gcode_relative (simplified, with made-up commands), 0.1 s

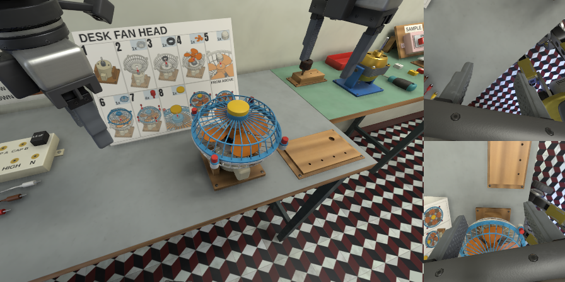R 483 -201 258, 0 0 -100, -81 -59 0, 79. L 313 190 227, 0 0 -100, -63 -78 0, 58. Base. Head 2 47. Camera 119 3 413, 68 3 -73, 4 -100 0

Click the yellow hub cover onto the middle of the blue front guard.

T1 G91 G1 X0.0 Y-0.5 Z0.3
